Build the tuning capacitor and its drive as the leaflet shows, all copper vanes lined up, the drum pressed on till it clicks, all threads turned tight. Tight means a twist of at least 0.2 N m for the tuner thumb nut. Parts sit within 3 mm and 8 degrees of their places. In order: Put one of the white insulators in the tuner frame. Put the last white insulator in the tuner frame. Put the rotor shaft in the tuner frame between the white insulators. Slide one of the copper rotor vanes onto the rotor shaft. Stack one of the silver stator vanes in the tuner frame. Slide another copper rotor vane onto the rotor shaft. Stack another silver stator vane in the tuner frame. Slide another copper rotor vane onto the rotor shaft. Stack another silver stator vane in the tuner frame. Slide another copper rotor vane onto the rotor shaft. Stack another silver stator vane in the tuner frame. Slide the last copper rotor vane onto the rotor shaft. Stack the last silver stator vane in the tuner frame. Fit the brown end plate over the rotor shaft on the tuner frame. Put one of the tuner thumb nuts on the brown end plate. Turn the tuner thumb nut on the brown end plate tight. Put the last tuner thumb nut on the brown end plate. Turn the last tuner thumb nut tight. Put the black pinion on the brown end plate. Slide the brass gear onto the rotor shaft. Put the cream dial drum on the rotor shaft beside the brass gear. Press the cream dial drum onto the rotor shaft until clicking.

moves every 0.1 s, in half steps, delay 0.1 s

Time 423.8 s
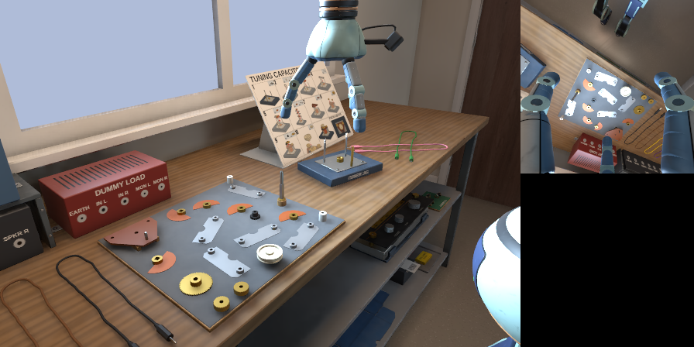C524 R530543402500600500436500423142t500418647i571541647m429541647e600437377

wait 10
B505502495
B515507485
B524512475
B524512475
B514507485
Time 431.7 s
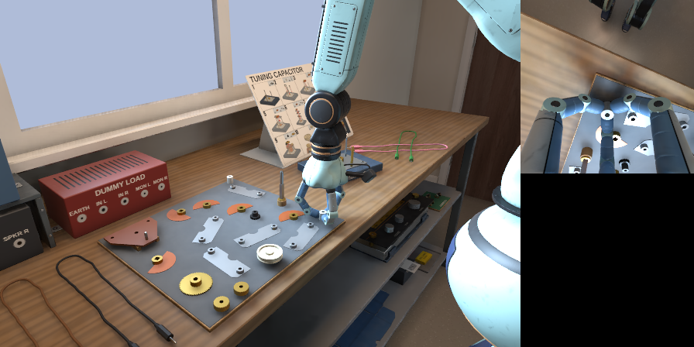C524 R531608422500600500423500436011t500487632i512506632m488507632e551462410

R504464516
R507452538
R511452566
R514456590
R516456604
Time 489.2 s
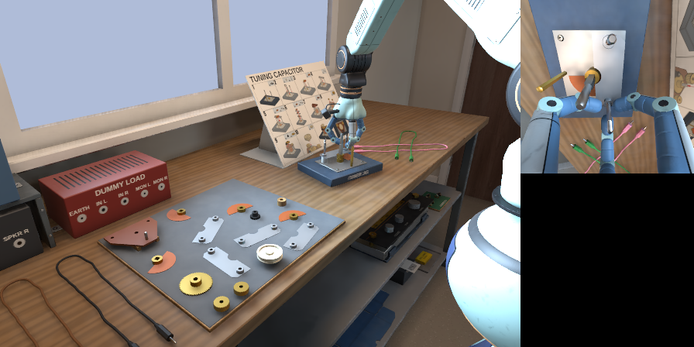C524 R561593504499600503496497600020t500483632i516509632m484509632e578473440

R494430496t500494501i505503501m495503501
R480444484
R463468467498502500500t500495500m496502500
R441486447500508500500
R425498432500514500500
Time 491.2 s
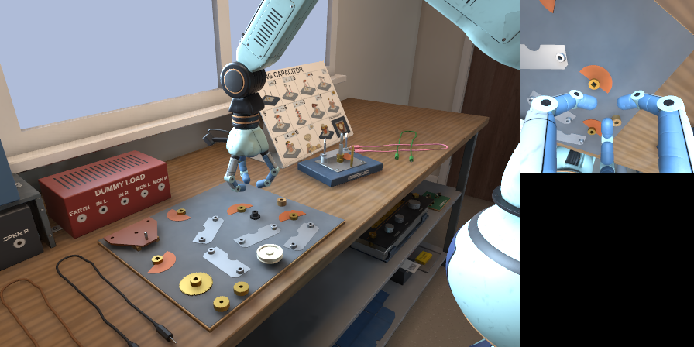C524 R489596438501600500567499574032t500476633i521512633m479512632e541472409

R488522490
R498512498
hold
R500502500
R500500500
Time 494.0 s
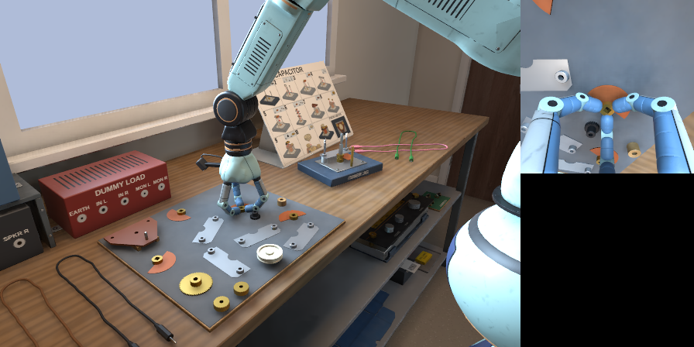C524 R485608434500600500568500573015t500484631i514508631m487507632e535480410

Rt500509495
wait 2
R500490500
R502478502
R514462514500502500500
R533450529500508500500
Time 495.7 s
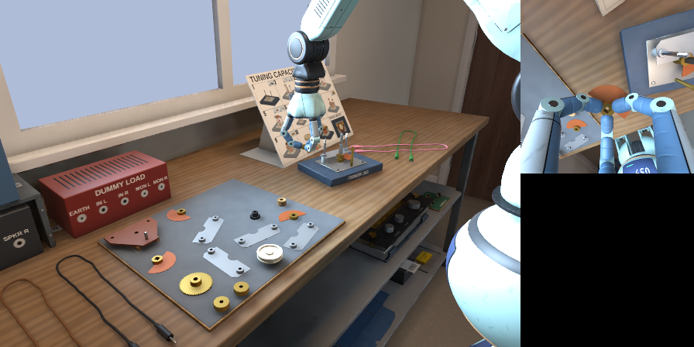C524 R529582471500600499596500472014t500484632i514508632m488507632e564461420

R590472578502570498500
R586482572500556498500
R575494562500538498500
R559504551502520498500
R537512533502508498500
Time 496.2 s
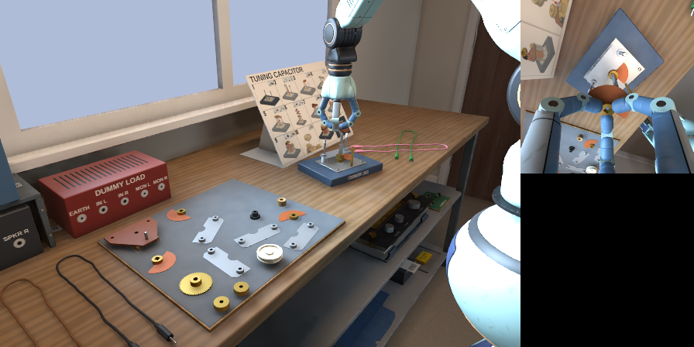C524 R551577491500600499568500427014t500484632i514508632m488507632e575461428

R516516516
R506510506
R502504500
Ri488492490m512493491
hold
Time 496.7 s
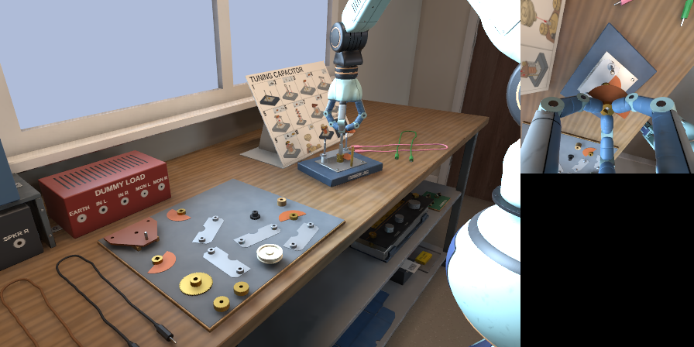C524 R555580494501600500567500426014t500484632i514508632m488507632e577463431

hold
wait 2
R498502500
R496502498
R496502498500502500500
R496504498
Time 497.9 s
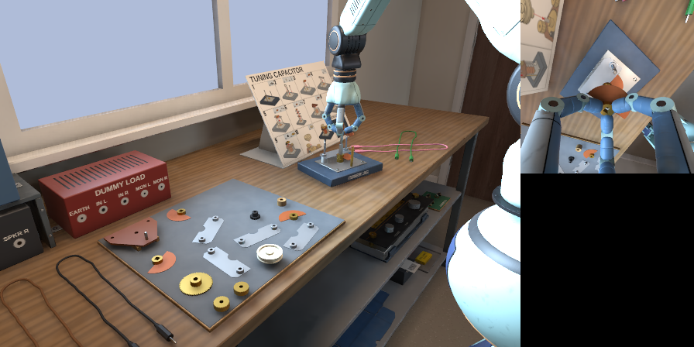C524 R554582494501600500566500425014t500484632i514508631m488507632e576464432

R500510500
R500510500
R500512500
R500512500
R500510500
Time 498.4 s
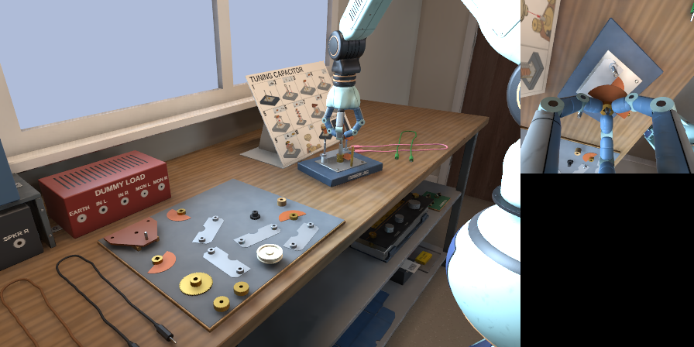C524 R554585494501600500566500425014t500484632i514508631m487506632e576466433

R500510500
R500512500
R500512500
R500510500
R500510500
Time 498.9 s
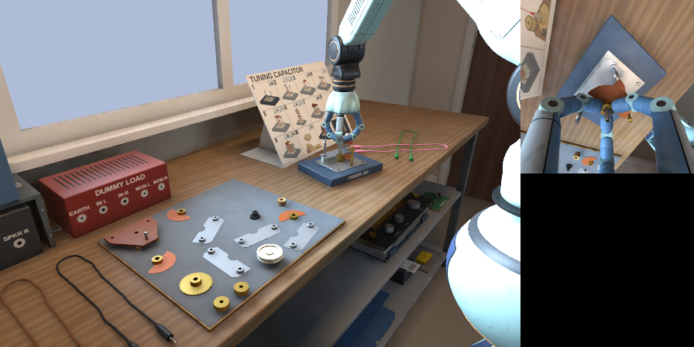C524 R554588494501600500566500425014t500484632i514508631m487506632e575467434

R500512500
R500512500
R500510500
R500510498
R500512498
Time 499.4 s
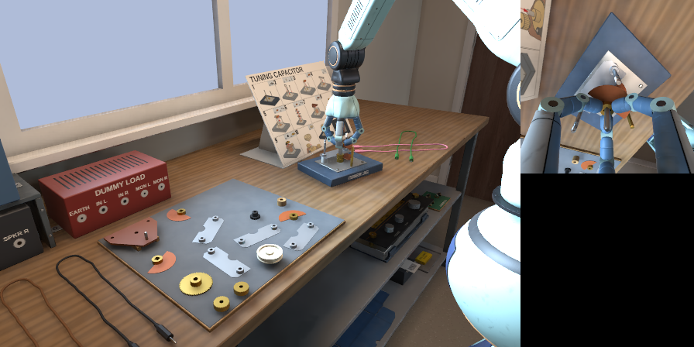C524 R554591494501600500566500425014t500484632i514508631m487506632e575469435

R500512500
R500510500
R500510500
R500512500
R500512500
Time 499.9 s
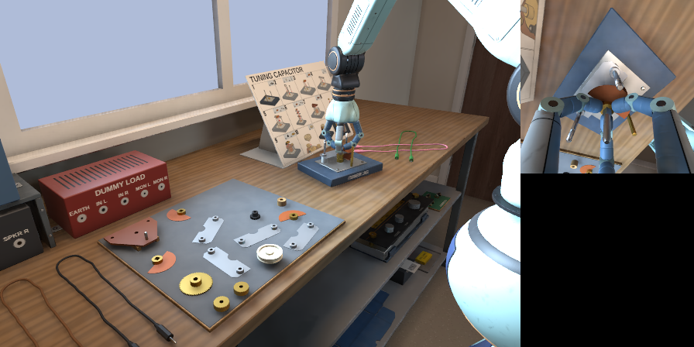C524 R554594494501600500566500425014t500484632i514508631m487506632e574470437

R500510500
R500510500
R500510500
R500508500
hold
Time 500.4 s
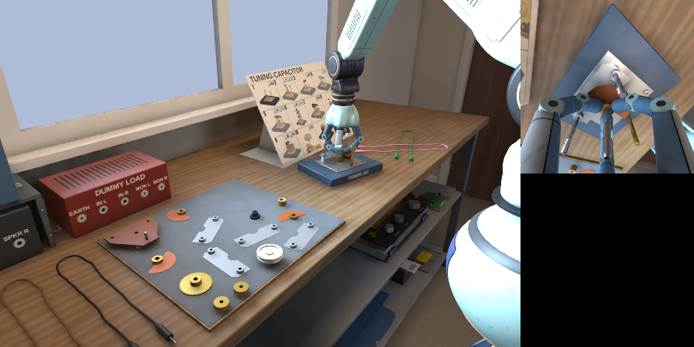C524 R554597494501600500566500425014t500484632i514508631m487506632e574472438

hold
Rt500505497i493495495m506497496
R500500500t500501500i499500500m501500500
Rt500498500i502501500m498501500
Rt500496500i504502500m496502500
Rt500496500
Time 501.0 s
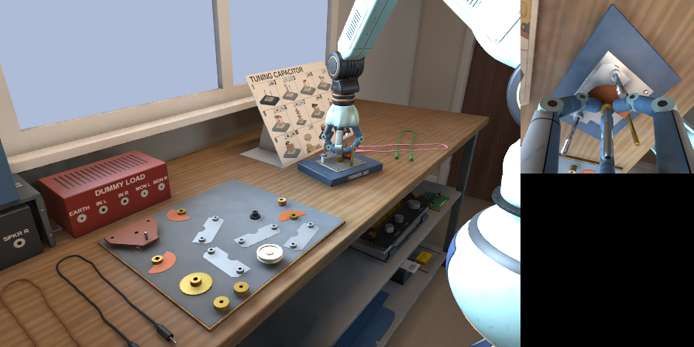C524 R554597494501600500566500425018t500483632i515509632m486507632e574472438

Rt500497500
R500498500t500498500
R500488500
R500474500m498501500
R500448500t500500501i500500501
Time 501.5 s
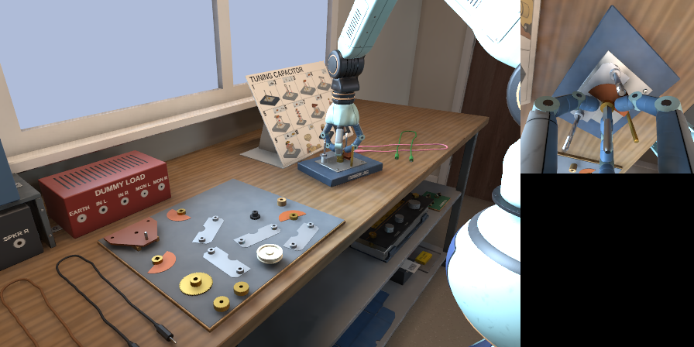C524 R554595494501600500566500425024t500479632i518510632m483509632e574472438

R498426500m498502501
R498426496t500500501i501501501
R494434488500498500500i499500500m501500500
R485458462498488500500t500503499i496498498m505498498
R475480437498472500500t500501500i499500500m501500500
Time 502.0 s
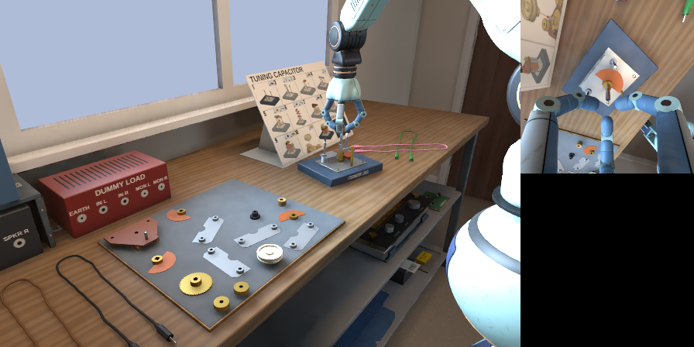C524 R553578491500600501568500426026t500479633i518510632m482510633e576462430

R466498419500444500500t500505498i495497497m505497497
R464510411498418500500t500499500i500500501m500500501
R466518415498404500500t500500501i501500501m499500501
R468520421498398500500t500499501
R470522425498396500500
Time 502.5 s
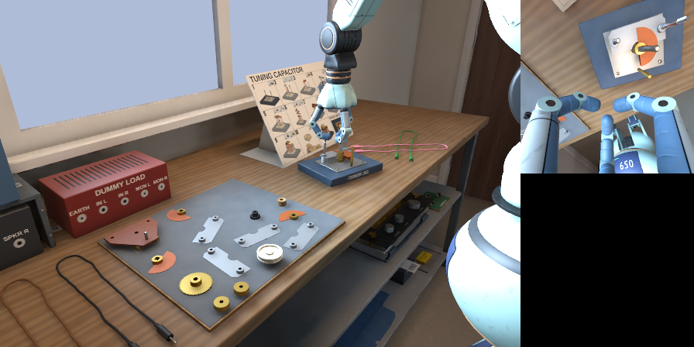C524 R545579469501600500599500485021t500481632i516509632m484509632e573455418

R472524427498396500500
R473522429498400502500
R473522429498400502500
R470522427498398500500
R471522429498398500500
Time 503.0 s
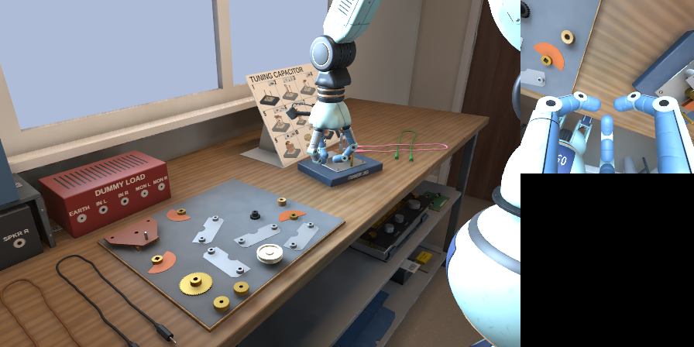C524 R537586449500600500567499574022t500481632i516509632m484509633e569453411

R473524429498400500500
R472524427498400500500
R468526419498400502500
R466530413498406502500
R468534421498434500500
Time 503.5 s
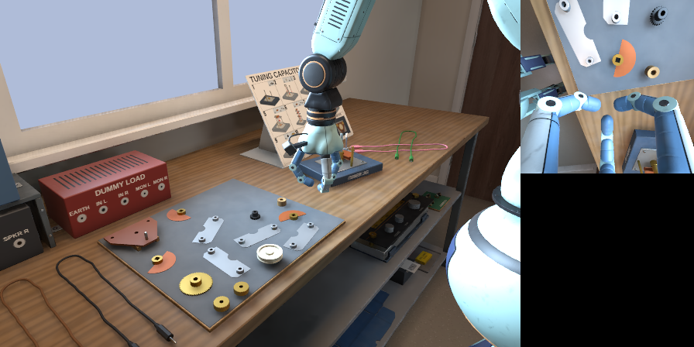C524 R529593427500600500477500597022t500481632i516509632m484509633e561453405

R475538433498460500500
R485536456498480502500
R494528478
R498514494
hold
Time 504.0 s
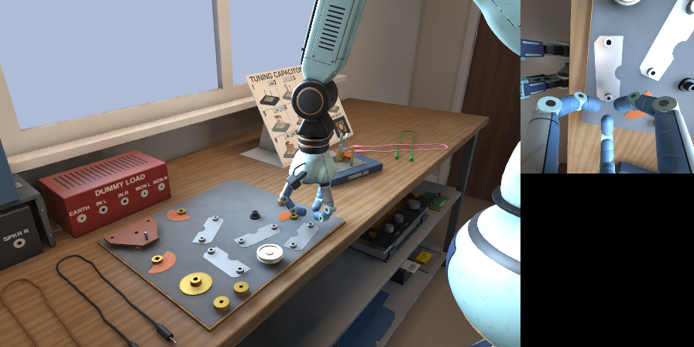C524 R524602415500600500451500587022t500481632i516509632m484509633e552458402

hold
hold
hold
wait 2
R500508502
R500518502
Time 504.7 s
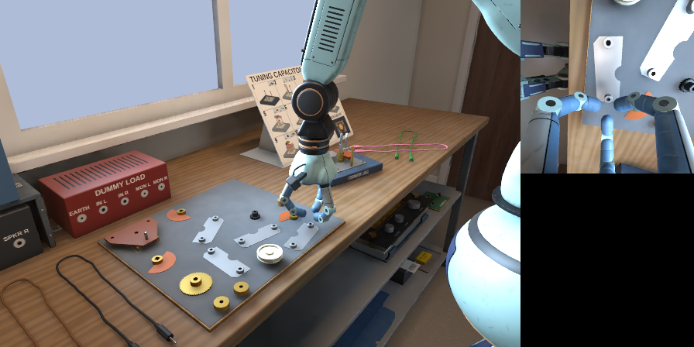C524 R524602415500600500452500588022t500481632i516509632m484509633e551459402

R500528502
R500532500
R500526500
R500516500
R500508500
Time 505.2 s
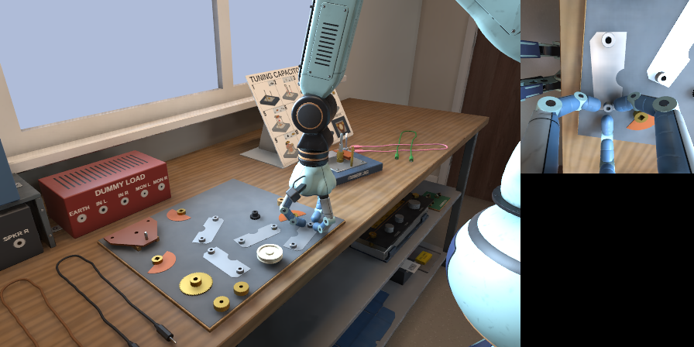C524 R524608415500600500452500588022t500481632i516509632m484509633e547464405

hold
Rt500499501
hold
Rt500504501i497498501m504498500
hold
Ri497498501m504498500
Rt500503501i497498501m504498500
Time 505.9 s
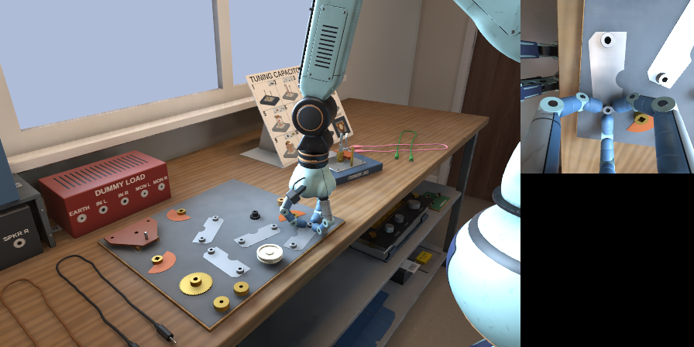C524 R524609415500600500452500588016t500485632i514508632m486508633e547464405

Rt500503501i497498501m504498500
R502504500t500503501i501501501m504498500
Rt500500499i498499499m503499498
Rt500504497i493496495m508495494
Rt500507494i487493490m512493489
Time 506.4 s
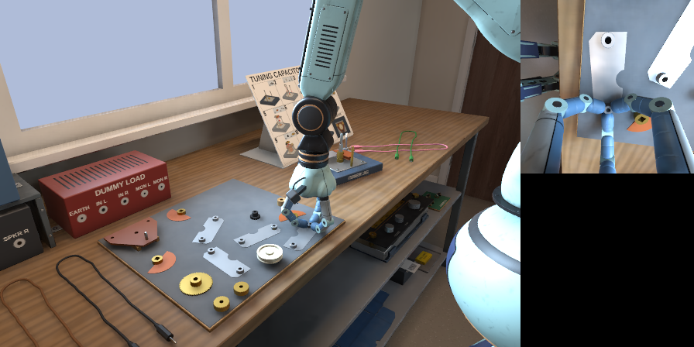C524 R524609415500600500452500588010t500488632i512507632m489506633e547464405

Rt500508494i487493490m513492489
Rt500508495i487493491
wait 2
R500492500
R500480500
R500466500500498500500
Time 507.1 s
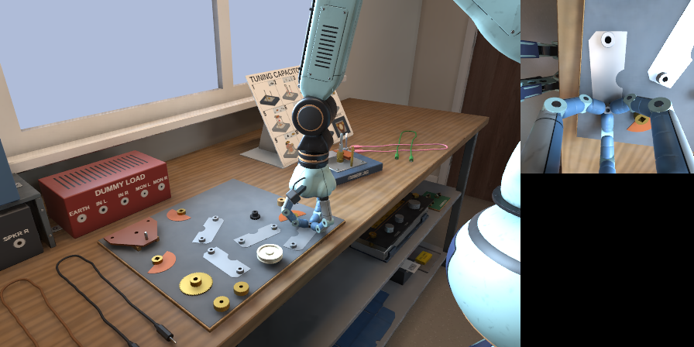C524 R524608415500600500452500588009t500488631i512507631m489506632e547464405

R502456506500494500500
R507462524500488498500
R511472546500478498500
R515472570500454500500
R520466582500430500500
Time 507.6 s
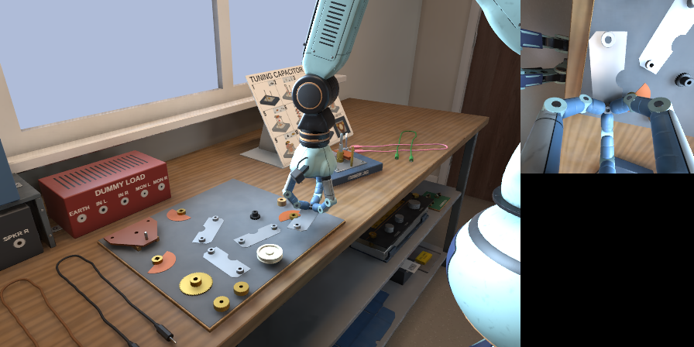C524 R525599420500600500443500582009t500488631i512507631m489506632e554457404

R522466582500416500500
R520468578500406500500
R518470578500402500500
R518470578502402500500
R520470576502404500500
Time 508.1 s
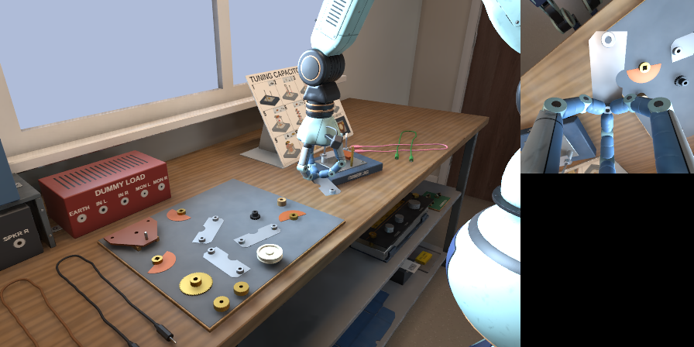C524 R530590442500600499401500517009t500488631i512506631m489506632e563455410

R520470576500404498500
R518470576500404498500
R518472576502404500500
R520474576502406500500
R520478578500404500500
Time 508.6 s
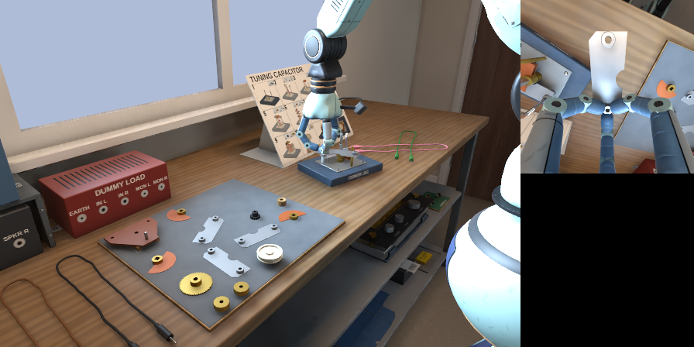C524 R535581463500600500426500433009t500488631i512506631m489506632e569455416

R522484586500408500500
R524490592500418500500
R522500588500438500500
R518510572502464500500
R511516546502482500500
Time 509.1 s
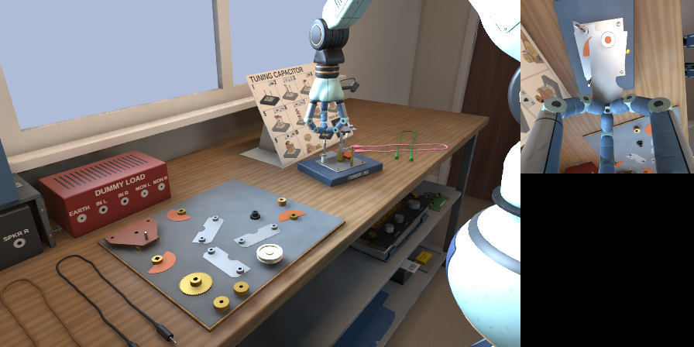C524 R541578486500600499495499400009t500488631i512506631m489506632e571462427

R504516520
R502510508
R500506502502500500500
hold
R500500498
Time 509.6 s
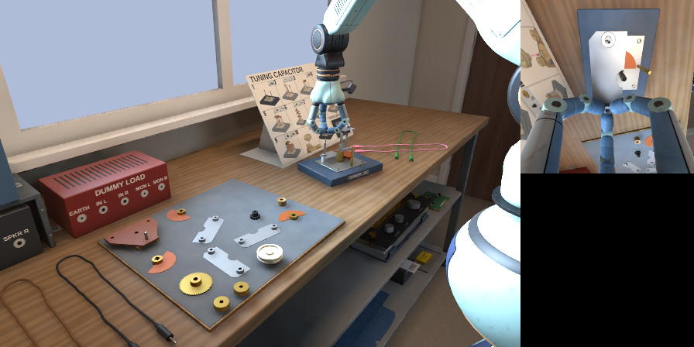C524 R543581493500600500503500400009t500488631i512506631m489506632e571466431

hold
hold
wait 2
R498502502500498500500
R498504502
R498506500
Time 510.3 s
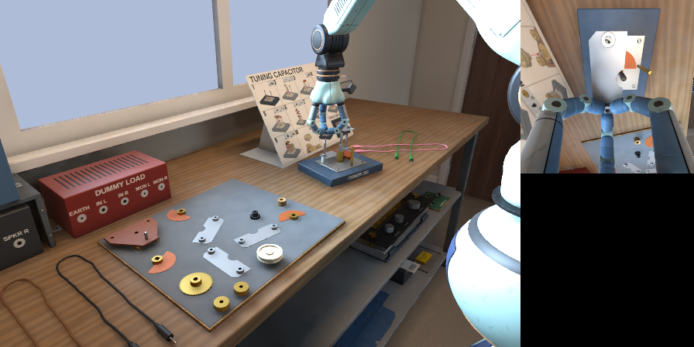C524 R543581493500600500504500400009t500488631i512506631m489506632e571466431

R500508500
R500510500
R500510500
R500512500
R500512498
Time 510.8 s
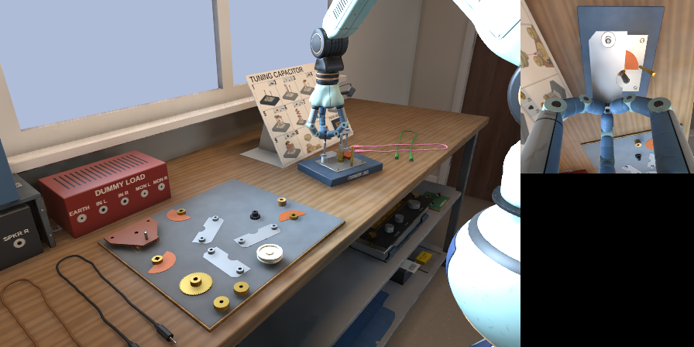C524 R543583493500600500504500400009t500488631i512506631m489506632e571467432

R500512498
R500512500
R500510500
R500510500
R500512500
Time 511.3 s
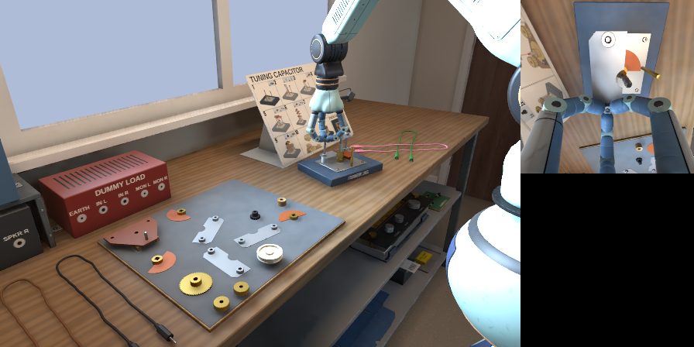C524 R543586493500600500504500400009t500488631i512506631m489506632e570469433

R500512500
R500510500
R500510500
R500512500
R500512500m514493489
